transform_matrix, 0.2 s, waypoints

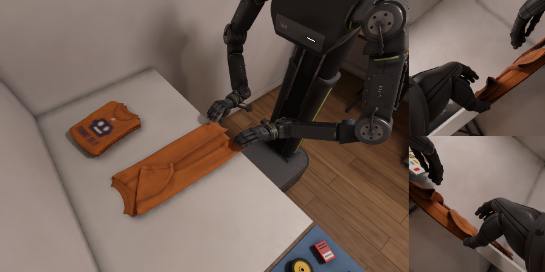R 403 -76 16, 84 18 -50, 49 11 86, 57, tips 13 5 105, 17 74 105, 3 74 106, -11 75 102, -23 74 92. L 404 69 16, 84 -19 -50, -49 11 -87, 57, tips 13 -5 104, 17 -74 105, 3 -74 105, -11 -75 102, -23 -76 91. Base. Camera 823 397 738, -37 -49 -79, -79 61 -1
right matrix: -0.212 0.491 0.845 0.403 0.977 0.105 0.184 -0.076 0.002 0.865 -0.502 0.016; gripper: 0.057; thumb: 0.013 0.005 0.105; index: 0.017 0.074 0.105; middle: 0.003 0.074 0.106; ring: -0.011 0.075 0.102; little: -0.023 0.074 0.092
left matrix: -0.219 -0.489 0.844 0.404 -0.976 0.107 -0.191 0.069 0.003 -0.866 -0.501 0.016; gripper: 0.057; thumb: 0.013 -0.005 0.104; index: 0.017 -0.074 0.105; middle: 0.003 -0.074 0.105; ring: -0.011 -0.075 0.102; little: -0.023 -0.076 0.091
base: 0.000 0.000 0.000

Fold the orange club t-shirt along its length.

right matrix: -0.212 0.490 0.846 0.403 0.977 0.105 0.184 -0.076 0.001 0.866 -0.501 0.016; gripper: 0.055; thumb: 0.013 0.007 0.105; index: 0.017 0.072 0.105; middle: 0.003 0.072 0.106; ring: -0.011 0.072 0.102; little: -0.023 0.073 0.092
left matrix: -0.220 -0.489 0.844 0.403 -0.976 0.107 -0.192 0.069 0.003 -0.866 -0.500 0.016; gripper: 0.054; thumb: 0.013 -0.008 0.104; index: 0.017 -0.072 0.105; middle: 0.003 -0.072 0.105; ring: -0.011 -0.072 0.102; little: -0.023 -0.074 0.091
